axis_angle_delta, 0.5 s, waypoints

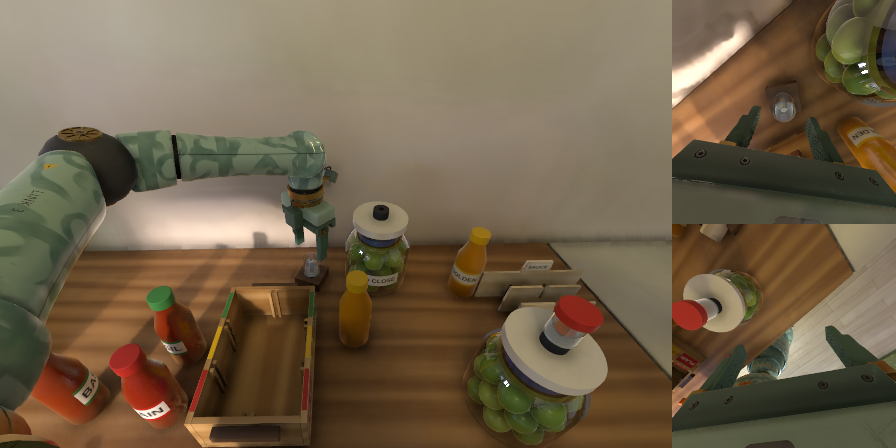R 425 -234 278, 0 0 -100, 0 -100 0, 110. L 558 318 104, 0 0 -100, -30 -96 0, 64. Base. Head 29 37. Camera 168 41 525, 70 38 -60, 48 -88 0

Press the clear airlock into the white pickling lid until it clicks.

right position: 0.0 0.0 0.0
left position: -0.2 -0.1 -6.2; rotation: -0.94 -0.10 0.32 0.1
base: 0.0 0.0 0.0
